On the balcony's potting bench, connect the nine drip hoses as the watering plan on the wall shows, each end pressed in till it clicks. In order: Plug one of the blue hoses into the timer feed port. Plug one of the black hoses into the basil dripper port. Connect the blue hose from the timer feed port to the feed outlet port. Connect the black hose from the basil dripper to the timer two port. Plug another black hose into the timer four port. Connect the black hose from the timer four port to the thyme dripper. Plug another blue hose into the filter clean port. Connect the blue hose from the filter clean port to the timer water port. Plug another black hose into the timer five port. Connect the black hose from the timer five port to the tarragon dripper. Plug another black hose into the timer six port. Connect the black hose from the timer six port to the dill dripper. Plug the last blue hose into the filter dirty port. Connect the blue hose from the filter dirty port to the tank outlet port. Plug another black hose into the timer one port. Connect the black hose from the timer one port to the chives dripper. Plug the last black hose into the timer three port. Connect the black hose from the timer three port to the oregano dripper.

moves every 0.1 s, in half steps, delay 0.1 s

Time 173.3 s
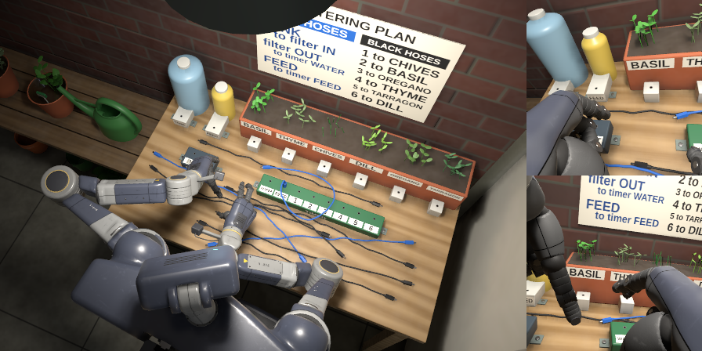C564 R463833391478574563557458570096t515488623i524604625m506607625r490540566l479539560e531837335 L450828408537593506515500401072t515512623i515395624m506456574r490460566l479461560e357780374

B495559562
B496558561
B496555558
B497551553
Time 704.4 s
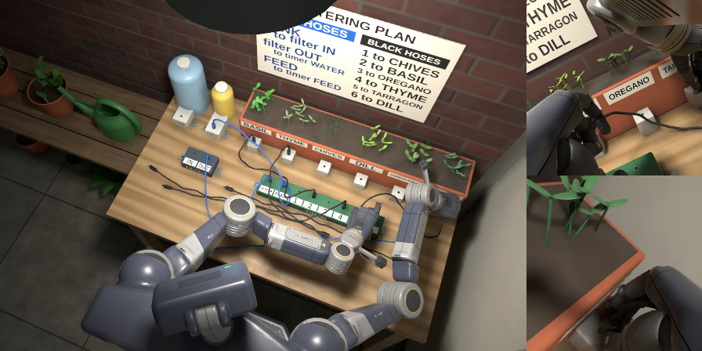C564 R638860393504599516600497496002t513539624i525558626m507551624r490542558l479541552e585816310 L581847375539587529466543416026t517482606i516425608m506456575r490460566l479461559e478809366

R495472493
R495458493
R493454491
R493472491
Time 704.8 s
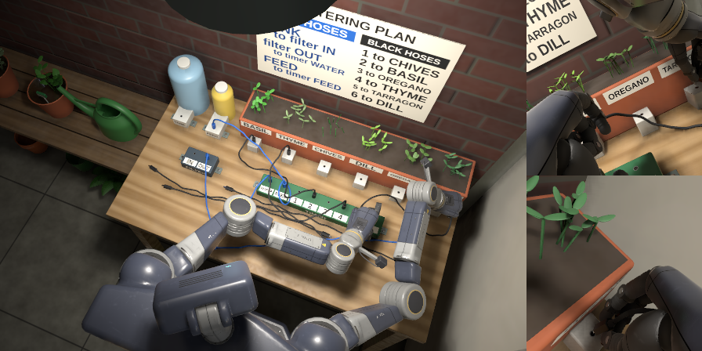C564 R638854392504599515600496496001t513539624i525559626m507551624r490542558l479541552e586815309 L581847375539587529466543416026t517482606i516425608m506456575r490460566l479461559e478809366

Rt502504499r500500501l500499501
Rl500499502
Rr500499502
hold
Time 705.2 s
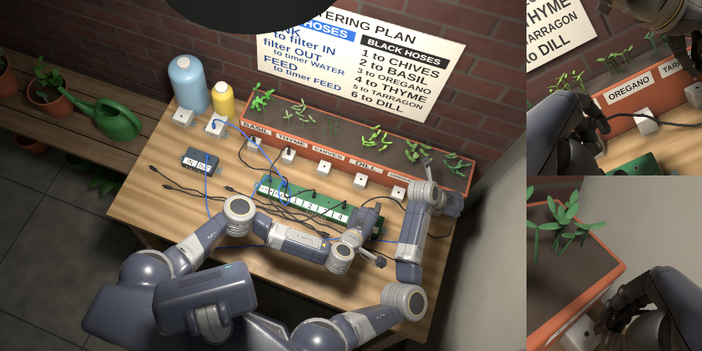C564 R637852391504599515600497496002t513538625i525558626m507551624r490542559l479540553e587814308 L581847375539587529466543416026t517482606i516425608m506456575r490460566l479461559e478809366

hold
hold
hold
R498498500
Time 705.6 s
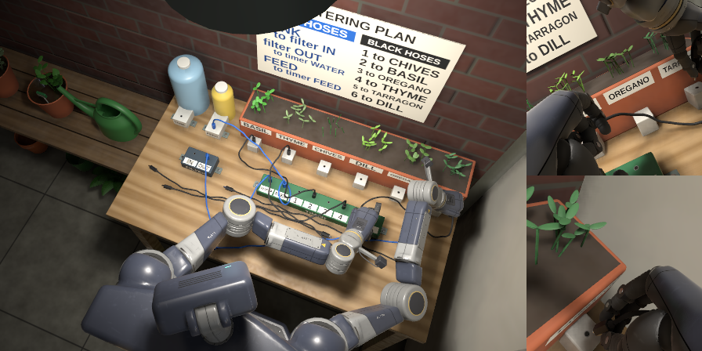C564 R637852391504599515600497496002t513538625i525558626m507551624r490541560l479540554e587814308 L581847374539587529466543416026t517482606i516425608m506456575r490460566l479461559e478809366

R497494495e504492499 L496496499
R485476479500498500500 L482486497498500500500
R472458457502496502500 L466474497496498501500
R459448439501494504500 L450464496493498503500
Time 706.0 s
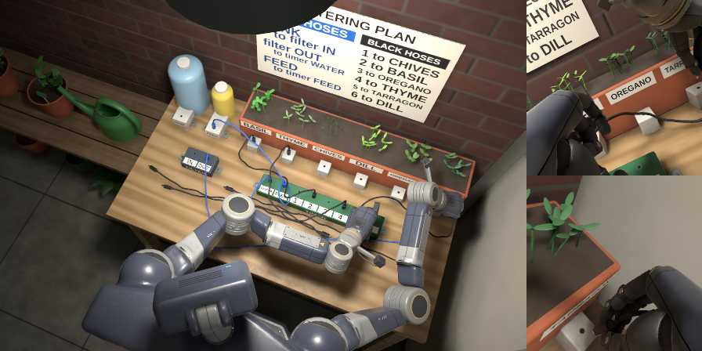C564 R635849388503599515600497497002t513538625i525558626m507551624r490541560l479540554e588814306 L579845374539588528466542416026t517482606i516425608m506456575r490460566l479461559e477809367

R450446430501492506500 L442460495491498503500e467492531
R443456424503490509500t502506498l500500501 L436462494490496502500e465490531
R437468424503490509500t502507498e504522434 L432468496491496503500e465494529
R431482423501490508500m500499500r500500499l500500499e497528437 L430474495491496505500e462498527
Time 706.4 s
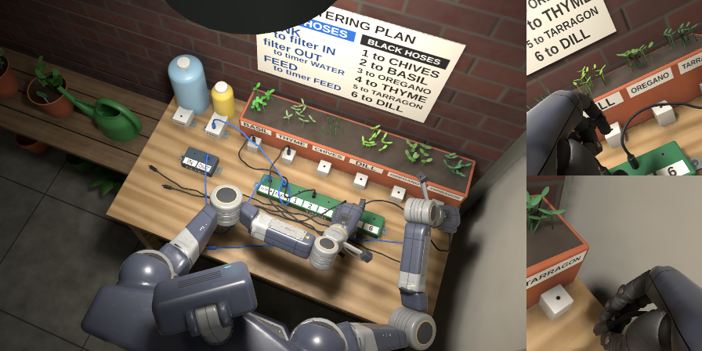C564 R623838371497598518600502504002t513538624i525558626m507551624r490541560l478540555e591820288 L564836373537590523468535412026t517482606i516425608m506456575r490460566l479461559e467808375

R429492424501488508500t503508497i498493498r499501498e489534440 L428480495489496504500e460502522
R426496426503488509500e483536441 L428486495489496504500e459506520
R424498426503488509500t503508498l500501499e477536442 L426490495489496504500e457510518
R424504428500486510500e472538447 L426496495489494504500e455512517
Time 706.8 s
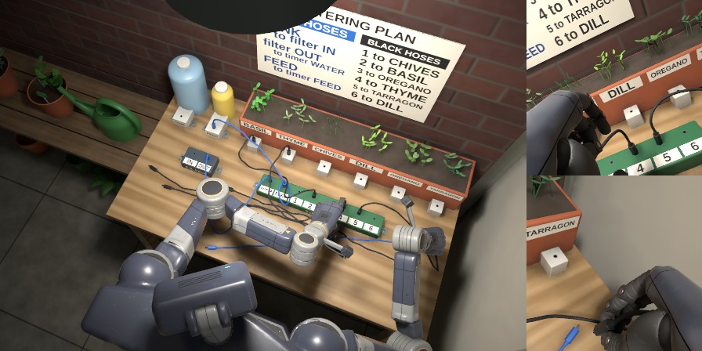C564 R609837356491598520599506512001t513539624i524558626m507551624r490542558l478540553e589826278 L550833372534592517469528409026t517482606i516425608m506456575r490460566l479461559e460808379

R421510431500486510500e465542450 L426498495490494502500e455512515
R416522443502486510500e456546455 L426500495489496504500e453514513
R414532454504484513500e448548458 L426500495489496504500e452514511
R414544467502482512500 L426500495489496504500e450514509
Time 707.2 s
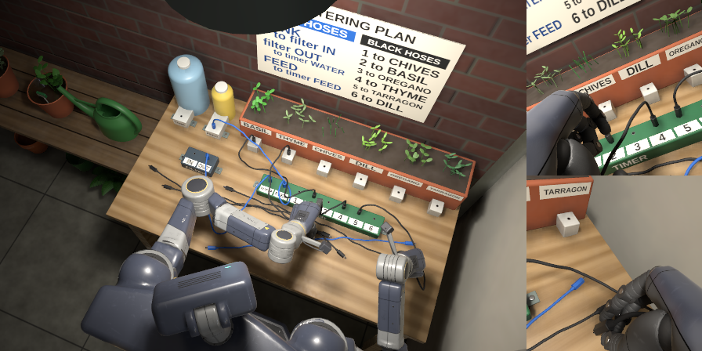C564 R592841342482596520597513523001t513539624i524558626m507551624r490542558l478541553e581835266 L534833370531594511472520406026t517482606i516425608m506456575r490460566l479461559e450811382

R415550477502484512500 L426500495489496504500e450514507
R417554485502484510500t502507498r500500499 L426502495491496505500e449516504
R422554492504484511500t502505498i499494498r501500500 L426504495491496505500e447520500
R430552497504486511500r500500501l501499501 L426506495489496504500e444518497
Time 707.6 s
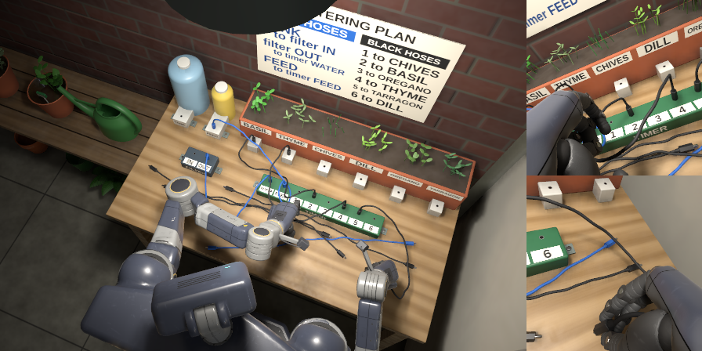C564 R573852338472594520591520535001t513538624i524558626m507551624r490542558l478541553e565847258 L518833369529596504474512404026t517482606i516425608m506456575r490460566l479461559e438815383

R437548501503488509500r500499502 L426512495490496502500e438518493
R446544506501490506500l501499502e473500467 L430518495490496502500e437522490
R456542507501492504500e512480459 L438520495491496505500e439522487
R473540504501494504500e522476463 L452518495493496503500e451516487
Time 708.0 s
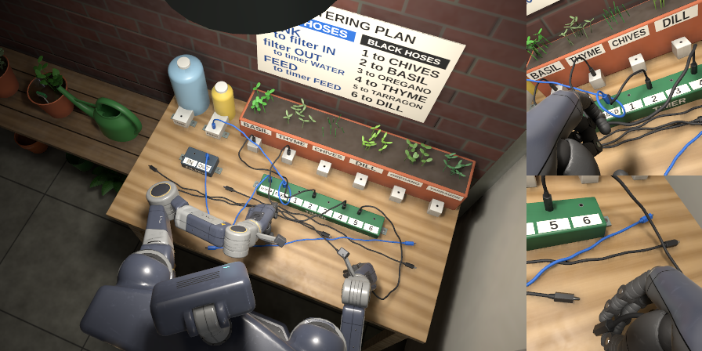C564 R560862339464591519587525543002t513538624i525558626m507551624r490541560l479540554e551852252 L502836367527596497478504403026t517482606i516425608m506456575r490460566l479461559e425819382

R488532500e525476471 L466514497496498501500
R496518499t503507499e519484485 L482508497498500502500
Rt502506499
hold
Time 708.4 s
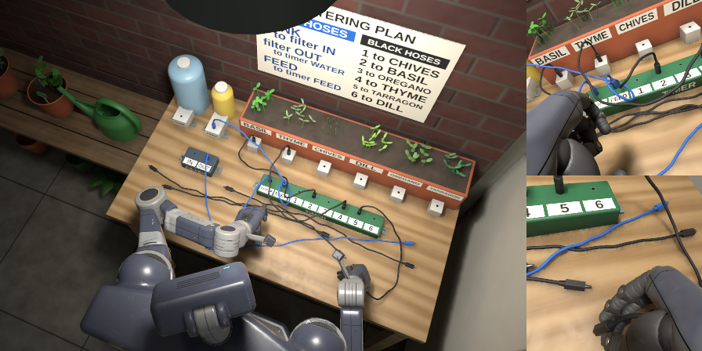C564 R557868339462591519585526545002t513538624i525558626m507551624r490541560l479540555e556847245 L496839367526597495479500402026t517482606i516425608m506456575r490460566l479461559e416822379

hold
R498498498r500500501
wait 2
R501498496
hold
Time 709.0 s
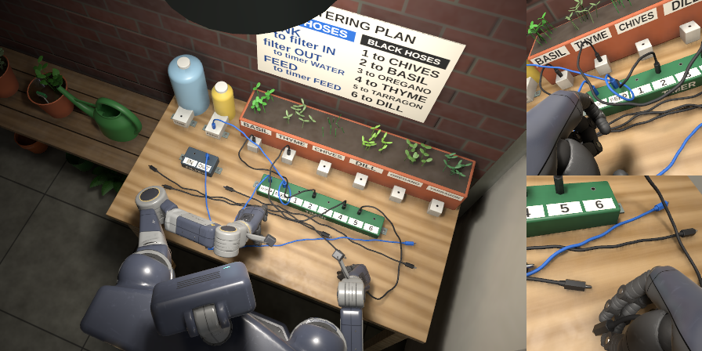C564 R557868339462591519585526545002t513538625i525558626m507551624r490541561l479540555e556847245 L496839367525597495479500402026t517482606i516425608m506456575r490460566l479461559e416822379

hold
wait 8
Rt503504499i499496499m500502500
Rt502497500i499503500m500509501r500500502l500500502
Rt502487500i501511500m500518501r500500503l500500503
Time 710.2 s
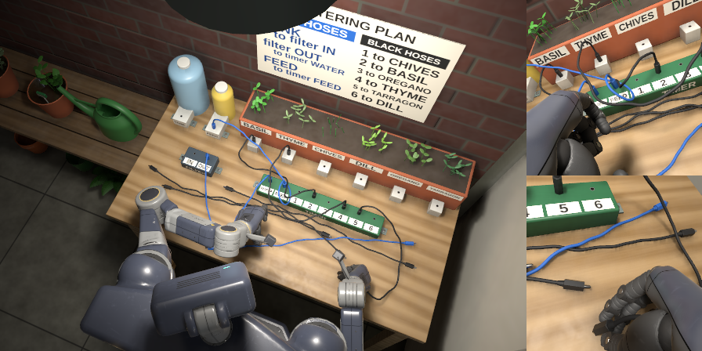C564 R558868339462591519585526545004t513537625i525558626m507553624r490541561l479540555e556847245 L496839367525597495479500402026t517482606i516425608m506456575r490460566l479461559e416822379

Rt502484500i499514499m500519501r500501503
Rr500500502l500500502
Rr500500502
hold
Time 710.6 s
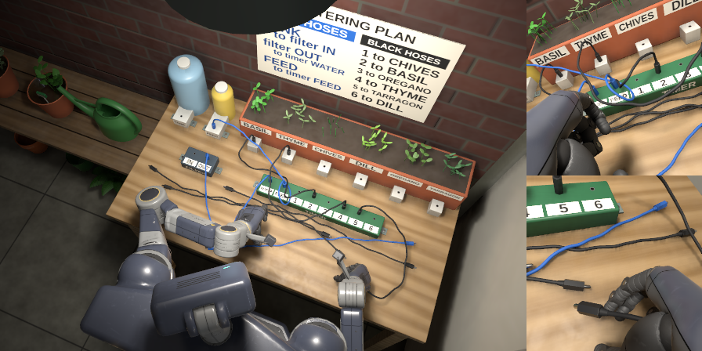C564 R558868339462591519585526545034t515522625i524571625m507572625r490541564l478540558e556847245 L496839367525597495479500402026t517482606i516425608m506456575r490460566l479461559e416822379

Rr500499501l501499501
Rr500499501
hold
hold
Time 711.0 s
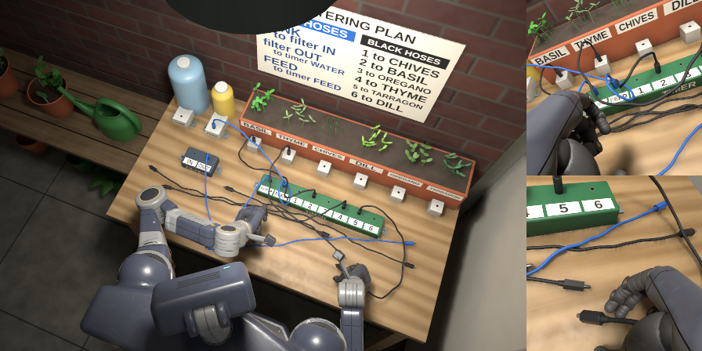C564 R558868339462591519585526545037t515521625i524572625m507572625r490540566l479539559e556847245 L496839367525597495479500402026t517482606i516425608m506456575r490460566l479461559e416822379

hold
hold
hold
hold
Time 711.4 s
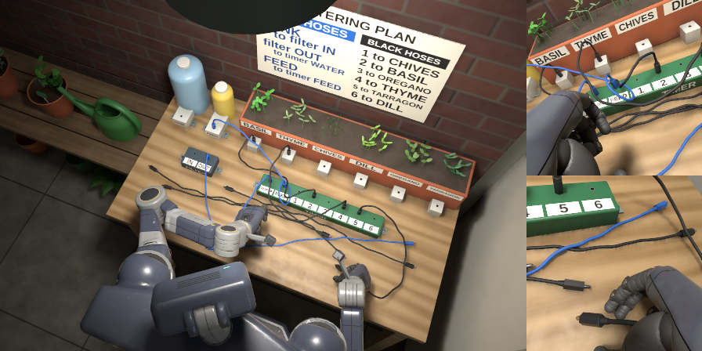C564 R558868339462591519585526545037t515521625i524572625m507572625r490540566l479539559e556847245 L496839367525597495479500402026t517482606i516425608m506456575r490460566l479461559e416822379

hold
hold
hold
R498492498e512496504
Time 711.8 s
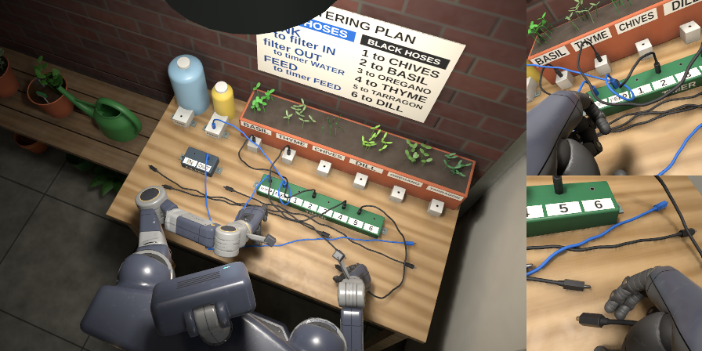C564 R558868339462591519585526545037t515521625i524572625m507572625r490540566l479539559e556847245 L496839367525597495479500402026t517482606i516425608m506456575r490460566l479461559e416822379

R498474498e529488510
R498460500e536488518
R502452500502498498500e531494523
R516448500505498495500e522496517
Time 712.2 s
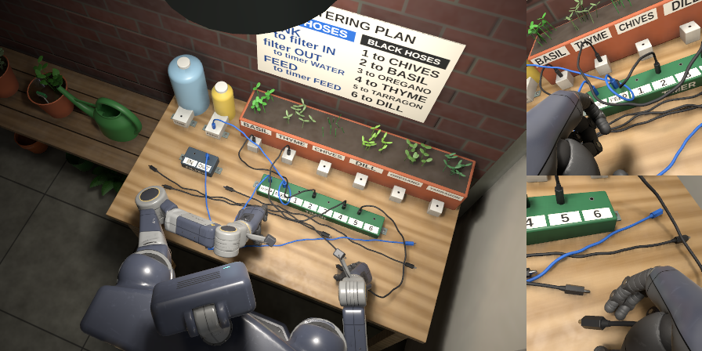C564 R558862339463591519585526545037t515521625i524572625m507572625r490540566l479539559e561845246 L496839367525597495479500402026t517482606i516425608m506456575r490460566l479461559e416822379

R536444501512496488500e518488501
R552442504519494483500e512486488
R560444505521492483500e498496488
R554450504519492485500
